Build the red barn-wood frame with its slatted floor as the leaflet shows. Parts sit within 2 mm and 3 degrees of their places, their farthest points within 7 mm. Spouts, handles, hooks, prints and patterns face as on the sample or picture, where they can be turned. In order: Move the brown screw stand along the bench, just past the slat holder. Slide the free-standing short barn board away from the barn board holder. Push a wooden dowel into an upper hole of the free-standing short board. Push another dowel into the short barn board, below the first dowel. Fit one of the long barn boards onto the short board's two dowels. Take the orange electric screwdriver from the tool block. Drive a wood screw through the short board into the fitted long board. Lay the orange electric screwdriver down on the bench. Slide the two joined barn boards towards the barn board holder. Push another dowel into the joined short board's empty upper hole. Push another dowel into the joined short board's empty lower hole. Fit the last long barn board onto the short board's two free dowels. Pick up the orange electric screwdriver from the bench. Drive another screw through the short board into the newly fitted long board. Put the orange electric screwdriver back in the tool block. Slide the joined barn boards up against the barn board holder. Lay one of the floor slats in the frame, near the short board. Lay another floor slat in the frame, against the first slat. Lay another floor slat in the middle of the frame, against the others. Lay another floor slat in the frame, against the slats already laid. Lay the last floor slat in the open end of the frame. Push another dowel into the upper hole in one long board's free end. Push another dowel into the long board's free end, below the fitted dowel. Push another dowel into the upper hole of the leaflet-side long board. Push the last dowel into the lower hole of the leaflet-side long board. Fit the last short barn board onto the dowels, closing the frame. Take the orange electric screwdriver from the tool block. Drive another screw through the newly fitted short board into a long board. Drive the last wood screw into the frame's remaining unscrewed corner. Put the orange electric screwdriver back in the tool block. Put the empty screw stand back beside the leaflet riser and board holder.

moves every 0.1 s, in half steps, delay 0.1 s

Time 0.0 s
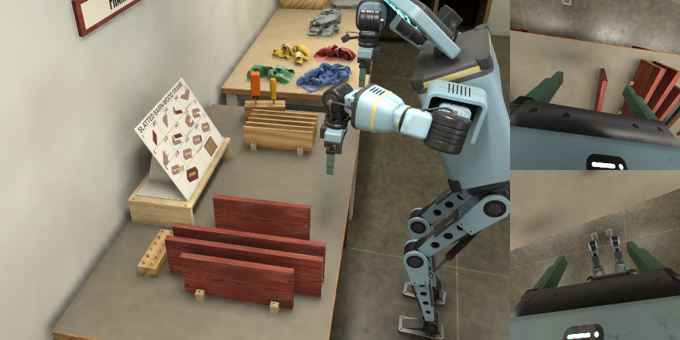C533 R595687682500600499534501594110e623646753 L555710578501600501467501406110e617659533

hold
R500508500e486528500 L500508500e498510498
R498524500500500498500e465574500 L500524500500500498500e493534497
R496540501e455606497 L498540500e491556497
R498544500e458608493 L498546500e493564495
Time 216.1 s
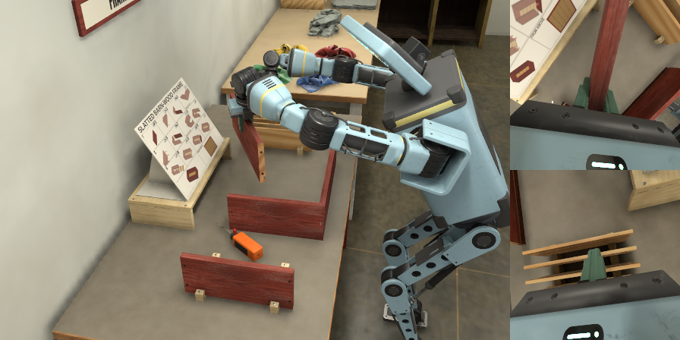C533 R505740730487582444402500522000e587702743 L487715646496596526598499520019e542678577

L503558542504524501500
L503570528505524503500
L502586514504524501500
L503594504504524501500
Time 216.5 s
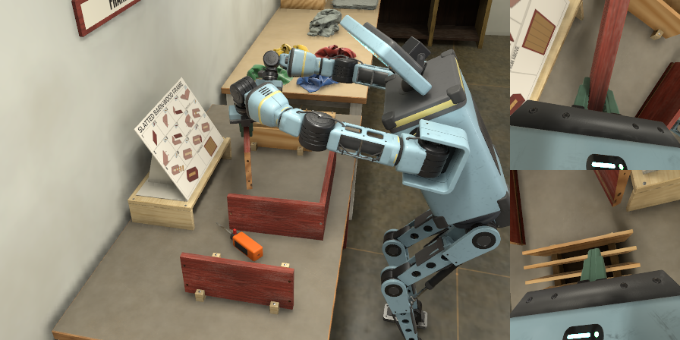C533 R505740730487582444402500522000e587702743 L487726656501596529600499503019e541687586

L502596500502522502500
L502588500502520502500
L502568500502514502500
L502550500502508500500
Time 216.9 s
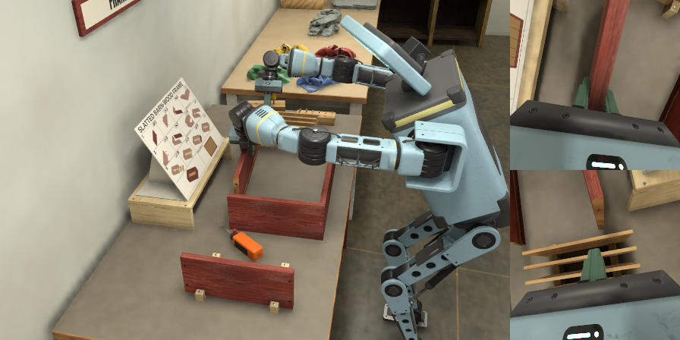C533 R505740730487582444402500522000e587702743 L488750657506595532598500482019e540699585

L500528500502504500500
L500516498
L500504498
L502500498
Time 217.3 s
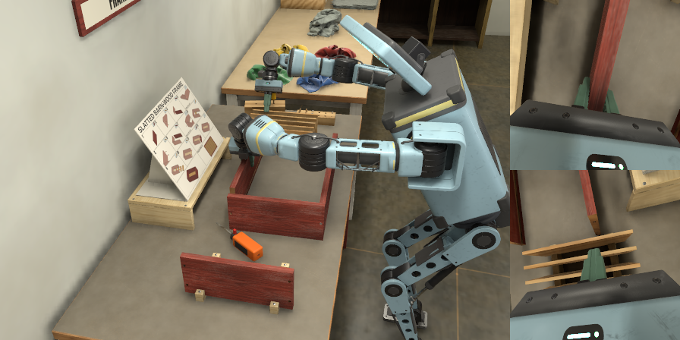C533 R505740730487582444402500522000e587702743 L488759657508594533597500478019e540704586

hold
hold
R498494490 L500504500498500500531
R494488479 L500502500
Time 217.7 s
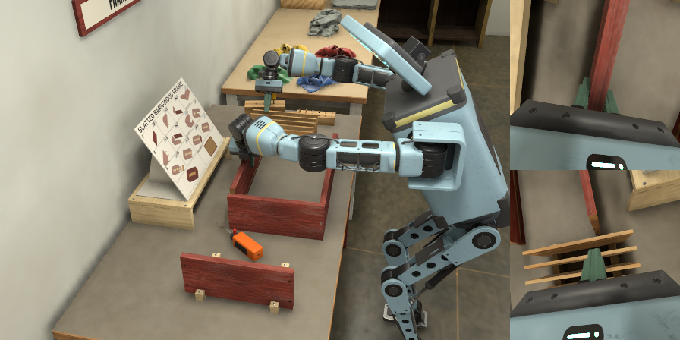C533 R505740730487582444402500522000e587702743 L488759657507594533597500478019e540704586

R490480461 L502492500
R488476451 L502476500
R491478457 L500450500
R495484470 L500426498500498500500
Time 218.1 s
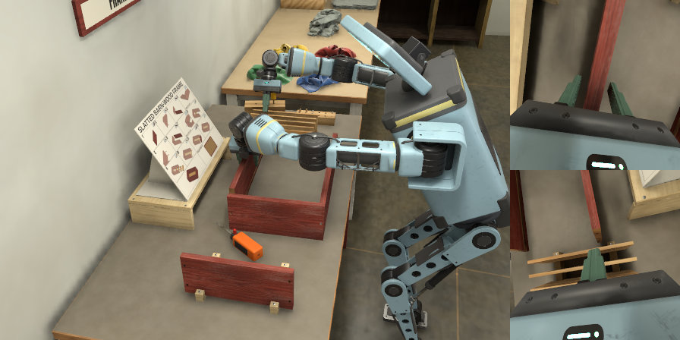C533 R503736723487582444402500522000e586701742 L488757657507594532597500478050e540703586

R498492486 L501422492500494498500
L499430482497490496500
L497454470495482493500
L497476458492474491500
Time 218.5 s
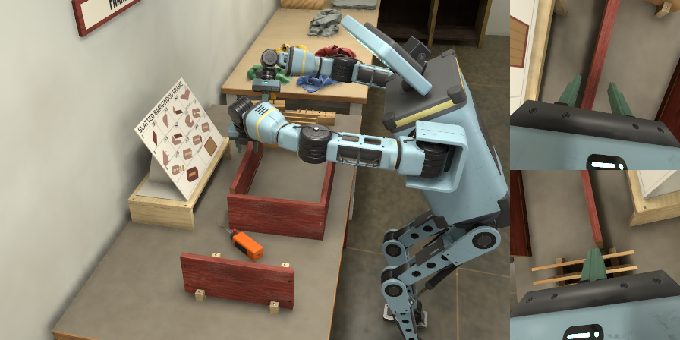C533 R502734719487582444402500522000e585701741 L488743656507594532598499481050e540695584

L496492448490468491500
L495500444490466491500
L495502444490466491500
L495502444490466491500
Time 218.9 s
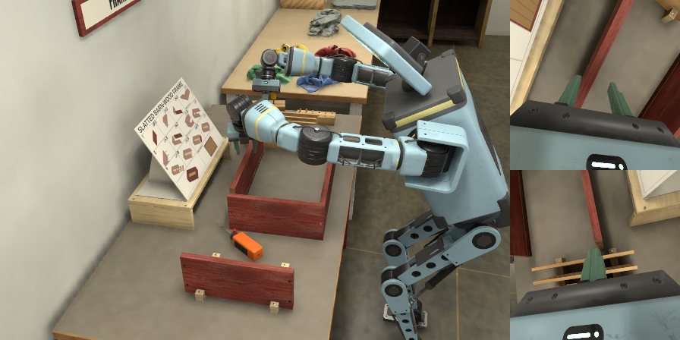C533 R502734719487582444402500522000e585701741 L487738644506596527600492505050e539692576

L495502444490464491500
L495502442491464493500e501484459
L495502444491466493500e502488463
L495502444491466493500e502494465
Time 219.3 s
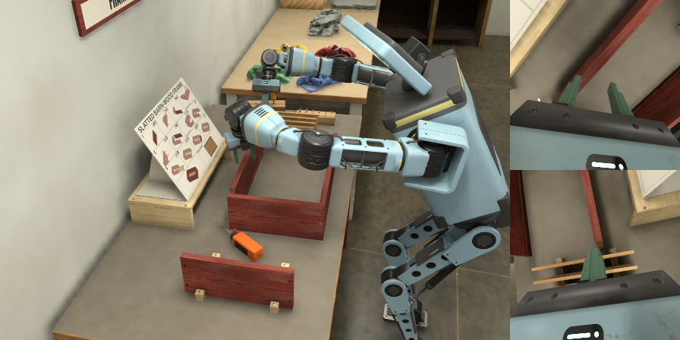C533 R502734719487582444402500522000e585701741 L485739632505598521594488533050e539690567

Re502496502 L497504442489464494500e504494463
L495500442489464496500
L495500444491464497500
L497504444491464495500
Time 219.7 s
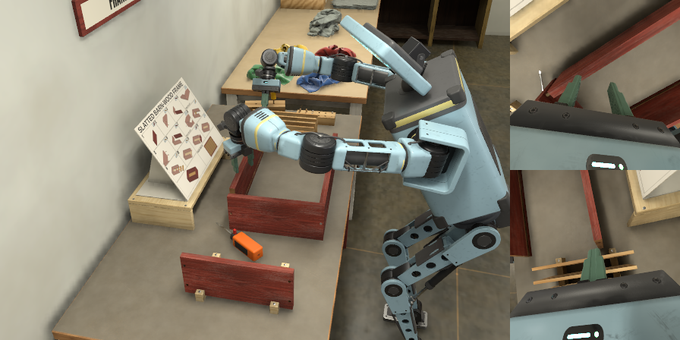C533 R502734719487582444402500522000e585700741 L484739619503599515581489558050e540688559

L495502442491464497500
L495502444491464497500
L495502444491464497500
L495502444491464497500
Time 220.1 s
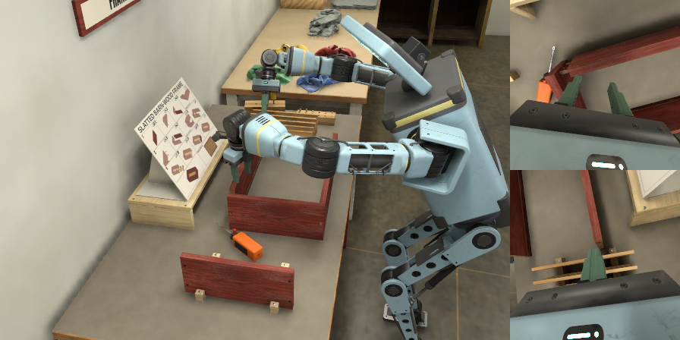C533 R502734719487582444402500522000e585700741 L483740607502600509561491578050e541688551

L495502444492464499500
L495500444492464499500
L496502450492468499500
L497502458494474501500
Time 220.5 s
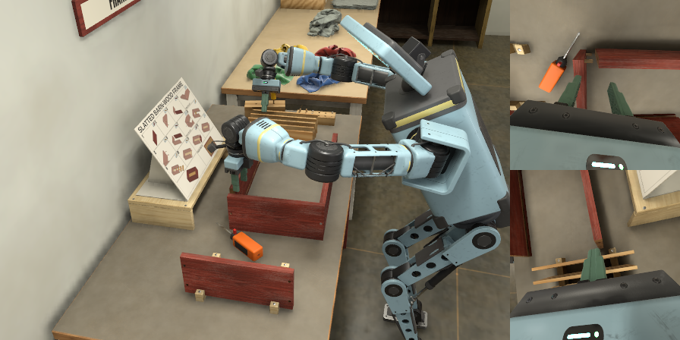C533 R502734719487582444402500522000e585700741 L482740594501600503537497593050e543687545

L497500470496482501500
L497500482498488500500
L499500492
hold
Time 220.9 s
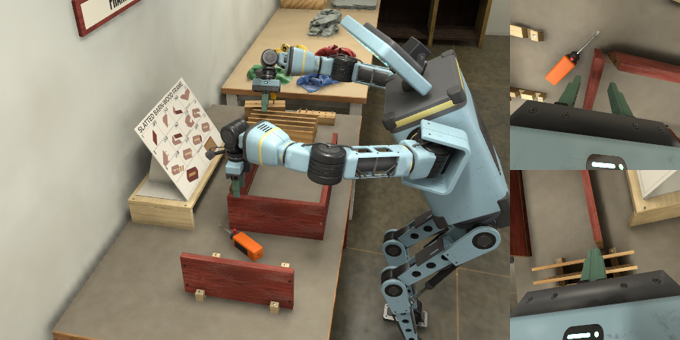C533 R502734719487582444402500522000e585700741 L481740587500600500523500597050e544687542

hold
R498506498 L504510501
R497512496 L507522503
R495526495 L507540503
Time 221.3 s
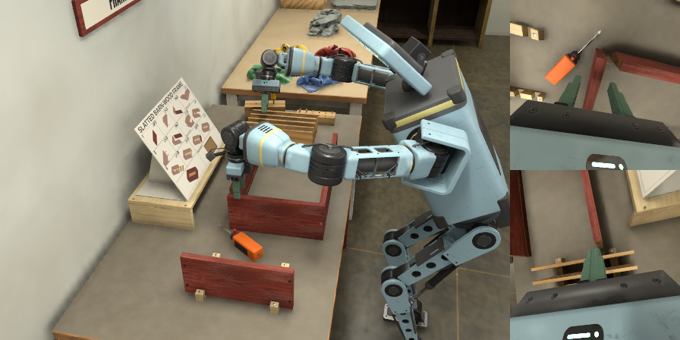C533 R502735718487582444402500522000e585700741 L481742587500600500522500598050e544687541

R493536493 L505554505e498514498
R490544489 L503566504
R490546487 L500570502
R492540485 L500566498
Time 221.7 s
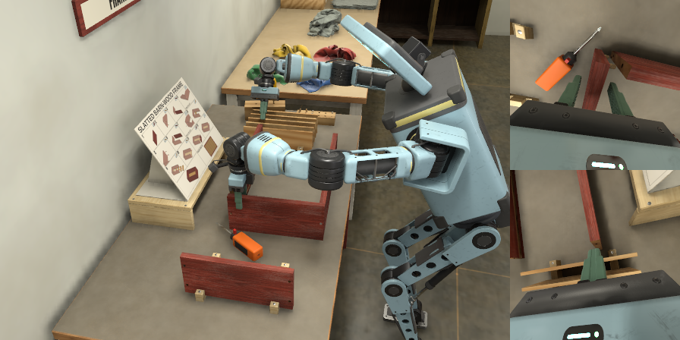C533 R500743717487582444402500522000e584704739 L482754588500600500522500597050e544690541

R493530485 L500552498
R496518488 L500532500
R499512492 L500518502
hold
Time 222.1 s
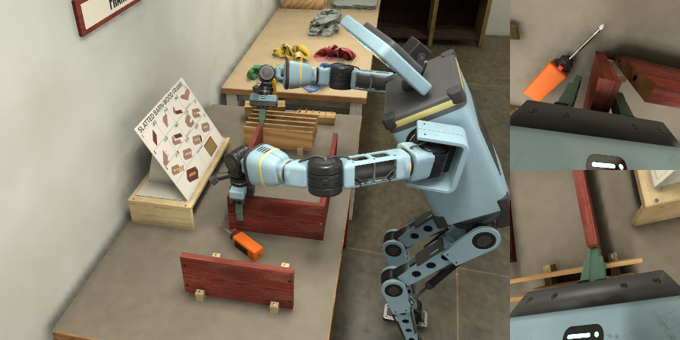C533 R499749714487582444402500522000e583707737 L482764588500600500522500597050e543696541

R500502498 L500502500
L500500498498500500460
L500500500498500500460
L500500500500500500460
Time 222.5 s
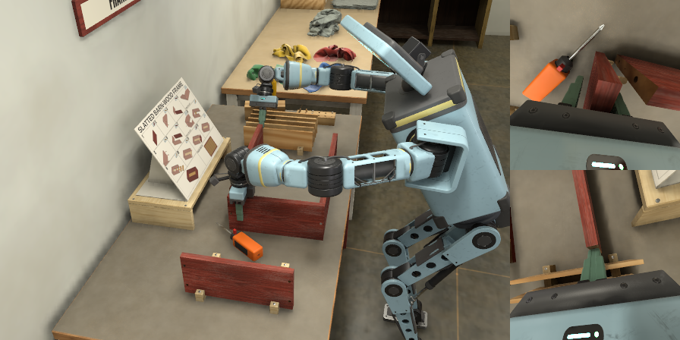C533 R499750713487582444402500522000e583708737 L482765588500600500522500597036e543696541

L500500500500500500471
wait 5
L498500500
L496500501
L494500501
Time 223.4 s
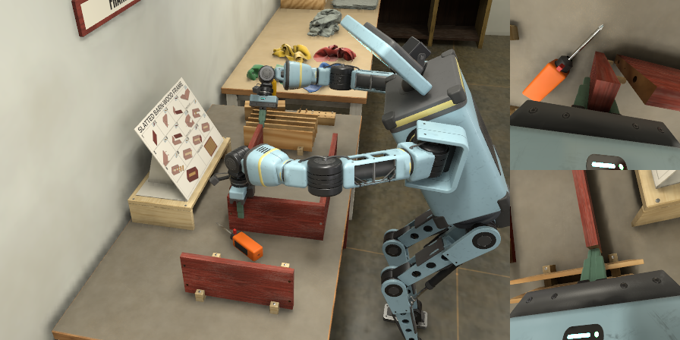C533 R499750713487582444402500522000e583708737 L482765588500600499522501597019e543696542

R500500498 L492500501
R499500496
R497502494 L494500499
R496502490
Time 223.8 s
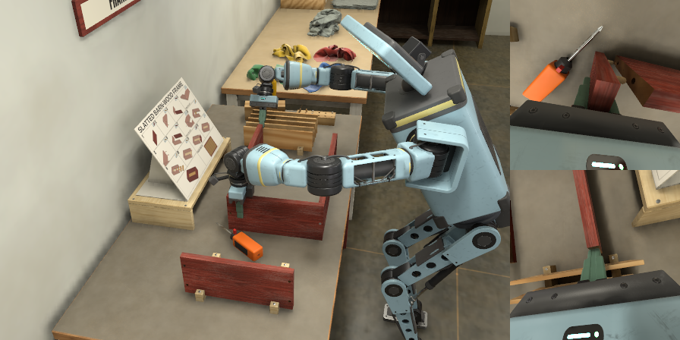C533 R499750713487582444402500522000e583708737 L482765588500600499523501597019e543697542

R496500487
R495500483
R495500481
R497500482
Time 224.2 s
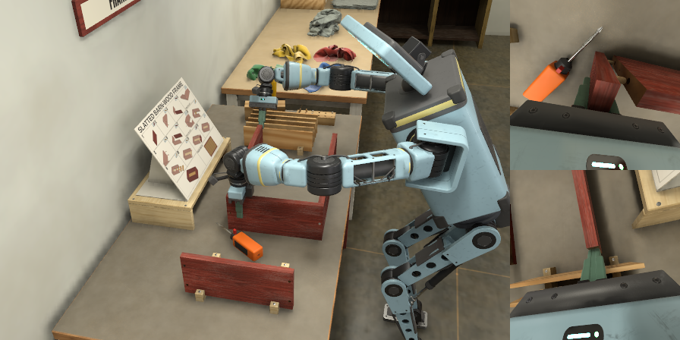C533 R499750711487582445403500522000e582708736 L481765588500600499523501597019e542697543

R497500484
R496500488
hold
hold
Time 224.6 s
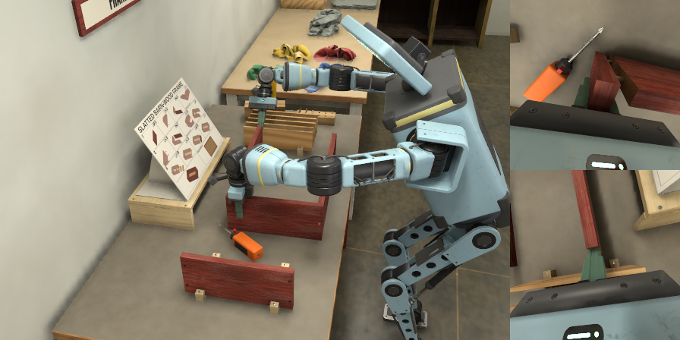C533 R498750710487582445403500522000e582708736 L481765588500600499523501597019e542697543

hold
R498500490
L500500500
R498500488
R498500488
R498498488
hold
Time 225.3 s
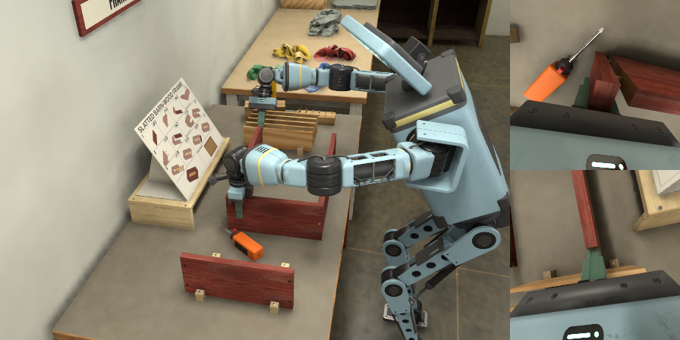C533 R498750709487582445403500523000e582708736 L481765588500600499522501597019e543697543

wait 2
R498500488 L500500502
R498500486 L501500504
R497500482
R497498480 L501500506
R496498476 L502500510
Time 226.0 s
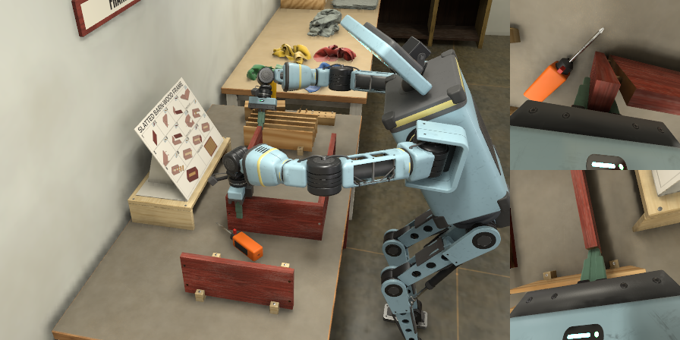C533 R498750709487583445403500523000e582708736 L481765588500600499522501597019e543697542

R496498472 L502500512
R495500470 L502500514
R495498468 L503500516
R494498464 L503500518
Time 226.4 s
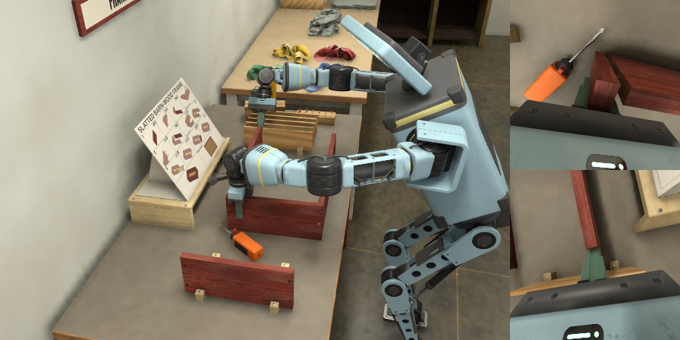C533 R498750708487583446403500523000e582708735 L481765588500600499522501598019e543697542

R494498462 L504500522
R494498461
R493498459 L506500525
R493498459
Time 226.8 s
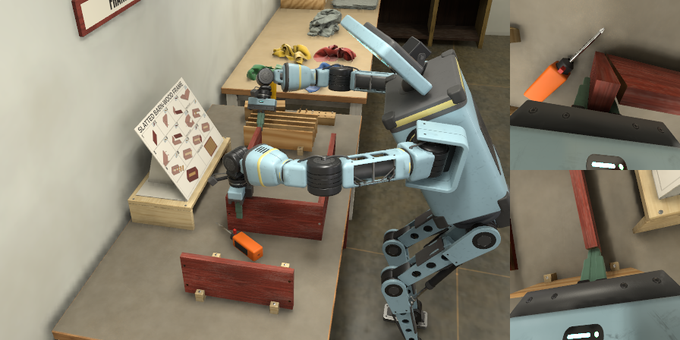C533 R497750707487584447403500524000e581708735 L481765588500600499522501598019e543697542

hold
L504498528
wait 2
R494498461
R493498459
R493498457 L505498530
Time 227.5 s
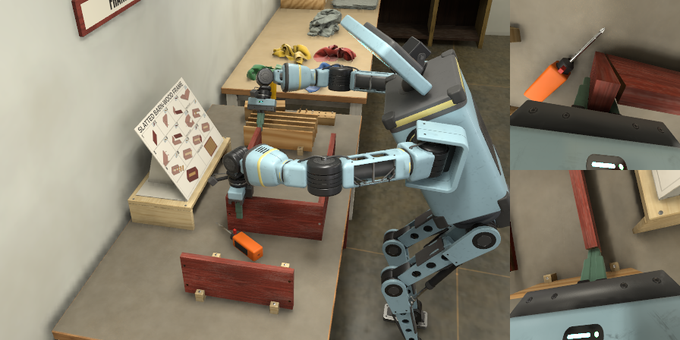C533 R497750707487584447403500524000e581708734 L481765588500600499522501598019e543697542

R495498454e494500491 L505498532
R494498452 L505498534
R492498453 L506498536
R492498451
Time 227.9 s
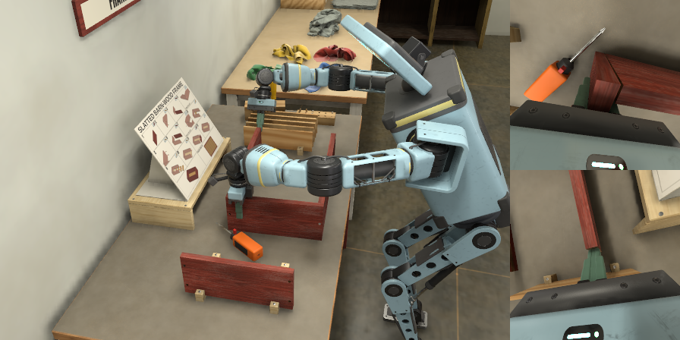C533 R497750706487584448403500524000e581707734 L481765587500600499522501598019e543697542

hold
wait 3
R495498456
R496498460 L505498532
R497498466 L504500526
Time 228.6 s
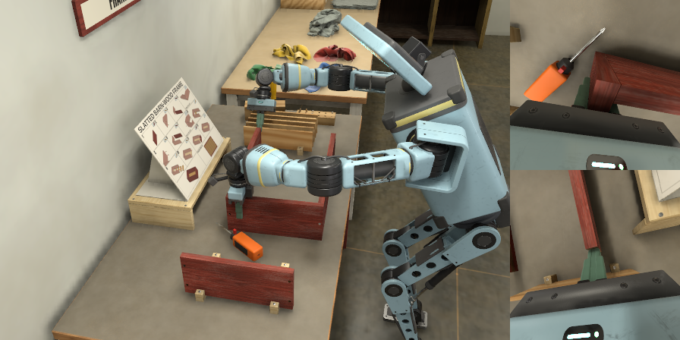C533 R497750706487584448403500524000e581707734 L481765587500600499522501598019e543697542

R496498476 L503500520
R498498486 L502500512
R500496500 L501500506
R504482513 L501500504
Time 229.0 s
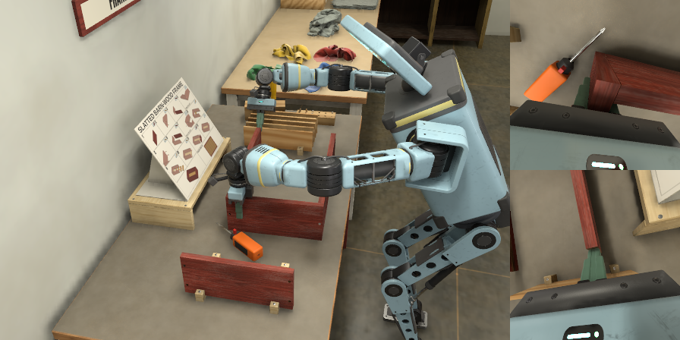C533 R497749706487583446403500523000e581707734 L481765587500600499522501598019e543697542

R506468527 L500500502
R505456530 L500500500
R504458522
R502474510 L501500504
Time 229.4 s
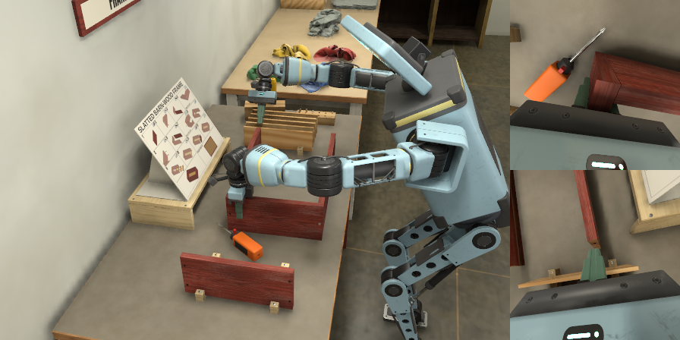C533 R498742711487582444402500522000e581704735 L481765587500600499522501598019e543697542

R501492504 L501500508
L503500518
L504500528
L508498537
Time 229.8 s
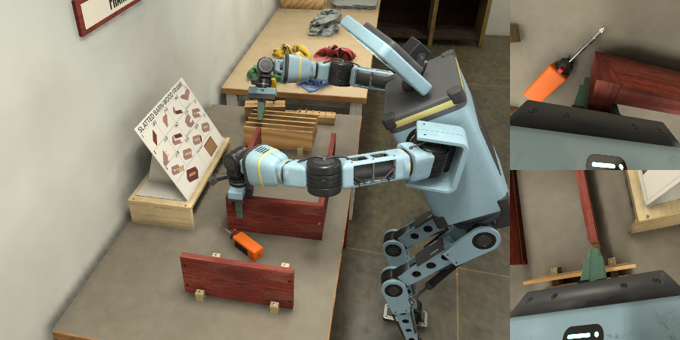C533 R498740711488582444402500522000e581703735 L481765588500600499522501598019e543697542

L511498545
L514498548
L514496546
L511496543
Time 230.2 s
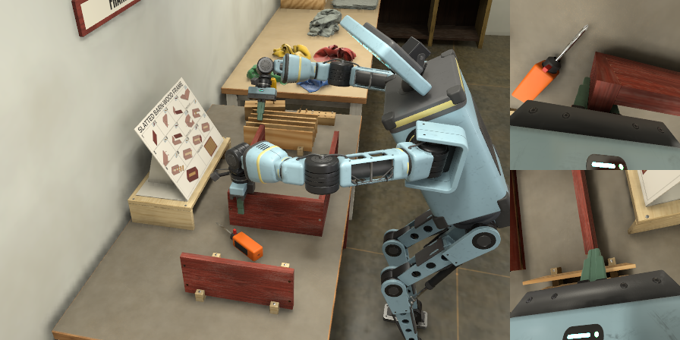C533 R498740711487582444402500522000e581703735 L483765595499600499524501597019e542697545

L510494537
L509494529
L507494521502494498531
hold
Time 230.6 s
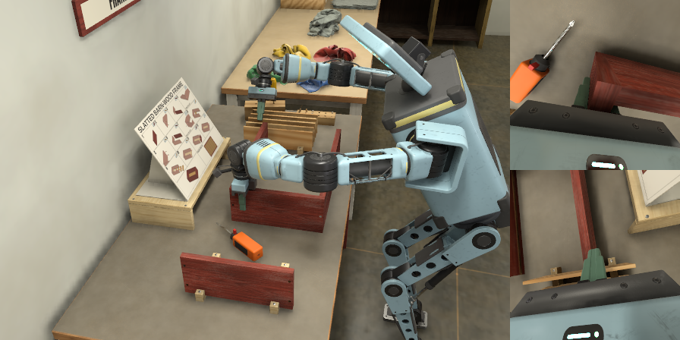C533 R498740711487582444402500522000e581703735 L484765600500600500525500597022e541697548

L501496506
hold
L500500498
L500488498
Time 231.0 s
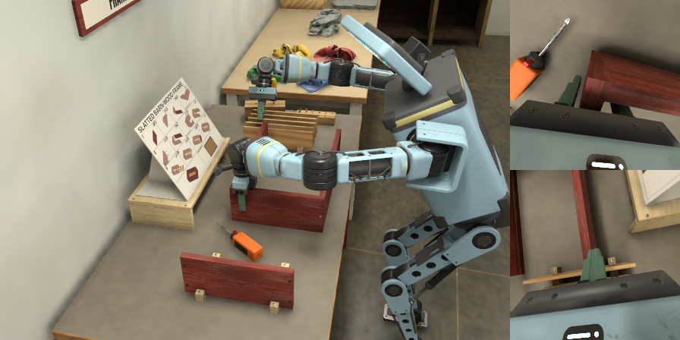C533 R498740712487582444402500522000e582703736 L484764602500600500523500597050e541697550

L500474498
L500450498
L501430496500500500527
L503422491503502504500e507456483
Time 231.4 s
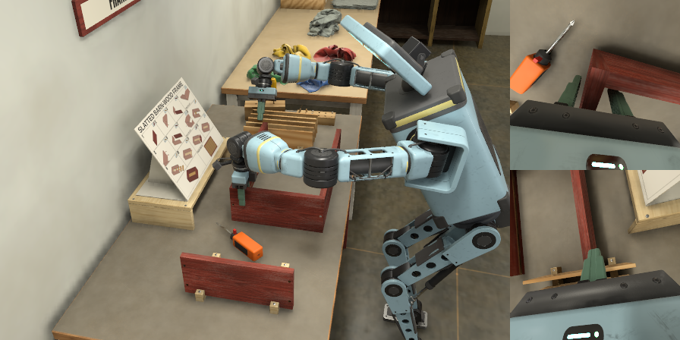C533 R498740712487582444402500522000e581703735 L484756601500600500522500597050e541694549

L503430483505506507500
L507450466512512510500
L509470454517516516500
L509490446517518519500
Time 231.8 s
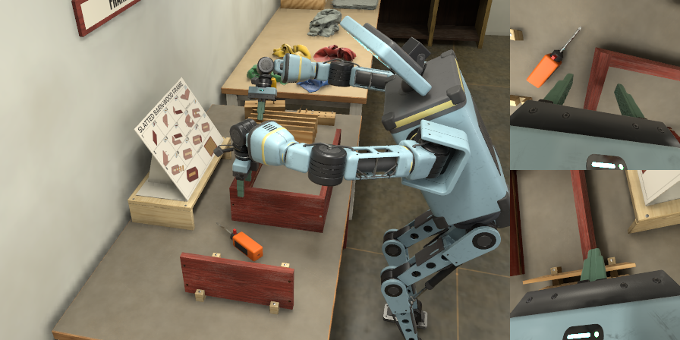C533 R498740712487582444402500522000e581703736 L485743596494600507529495596077e544687541

L509502446518520521500
L511514445518522523500
L512520447518520525500
L510526448518520525500
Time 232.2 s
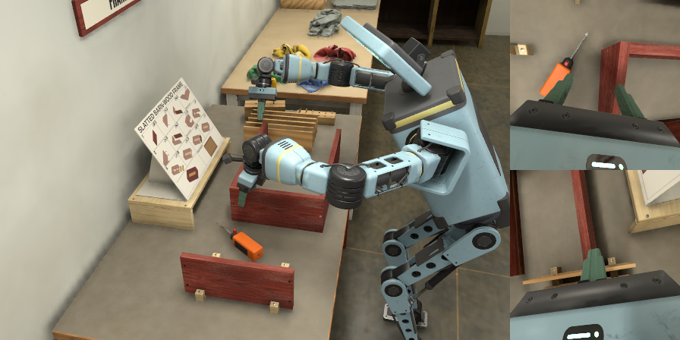C533 R498740712487582444402500522000e581703736 L488744584480595523545489589077e554690521

L508530450516520526500
R500500500 L510532450515518528500
L510532450515518528500
L510530450513518528500
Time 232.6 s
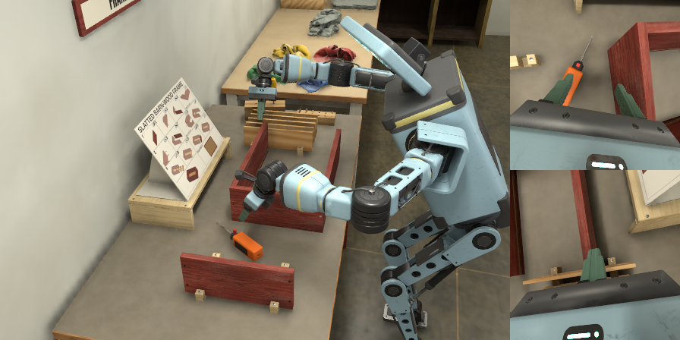C533 R498740711487582444402500522000e581703736 L490751573466586538560488579077e568698505

L510532452513516528500
L509536454513516530500
L507538458513516530500
L507532466508512525500
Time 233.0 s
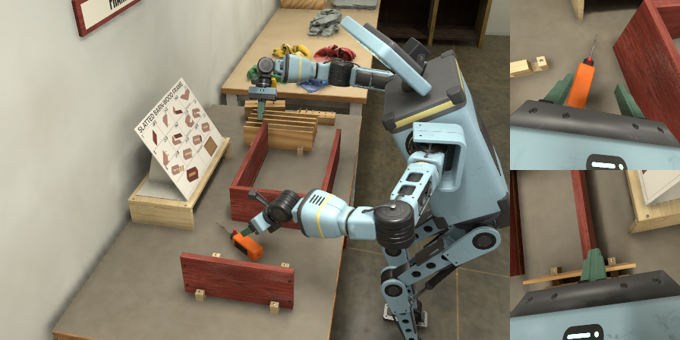C533 R498740711487582444402500522000e581703736 L492759563454572552571495570077e581703496

L503524479505508517500
L501512492
L500504498
L500500500500500502500
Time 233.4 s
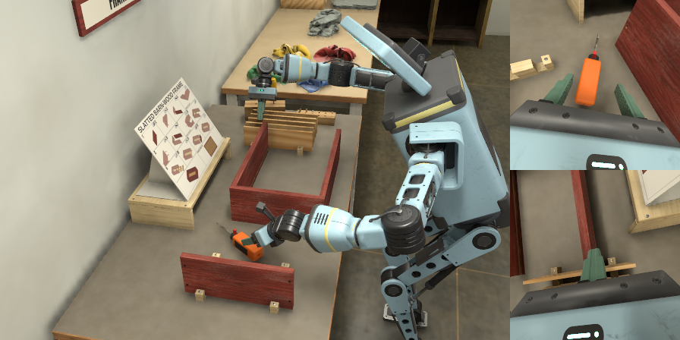C533 R498740711487582444402500522000e581703736 L492763559450565557575500566077e586704493

hold
hold
L498502502
L495508505
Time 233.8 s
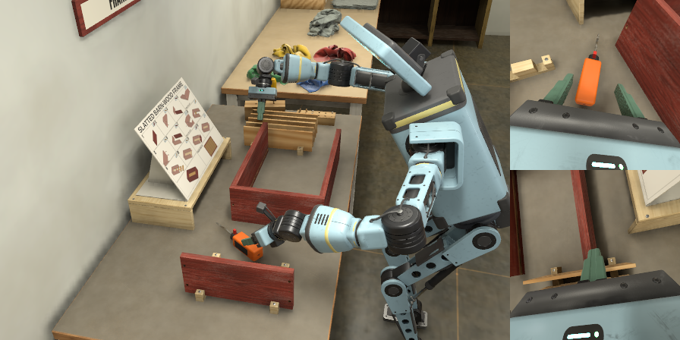C533 R498740711487582444402500522000e581703736 L492763559449564557575500566077e586705493

L487516508
L482520511
L478528514
L474532516e467506520
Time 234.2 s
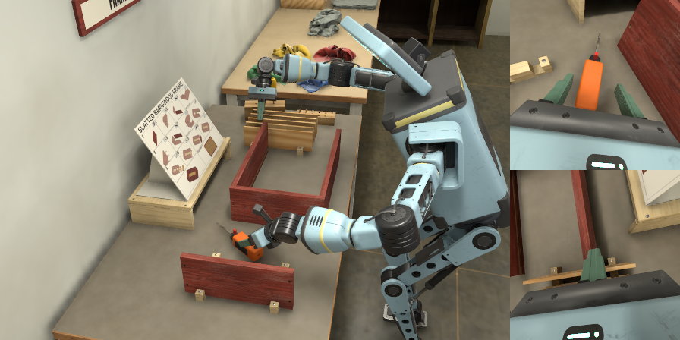C533 R498740711487582444402500522000e581703736 L489767561449564557575500566077e583706494

L476530516e469504519
L480526513
L485524510
L490520512
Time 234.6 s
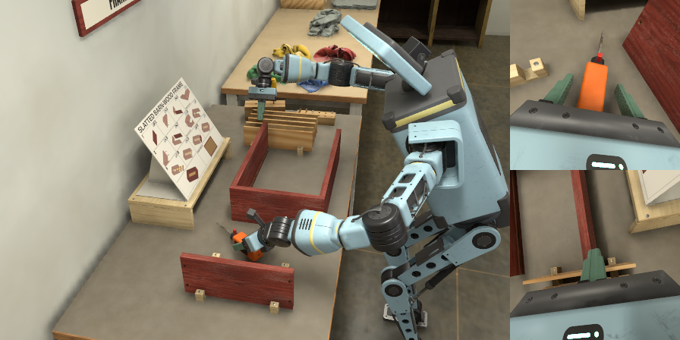C533 R498740711487582444402500522000e581703735 L484773564449564558575500566077e576707499

L491518510
L493514507
L494510503
L496504503
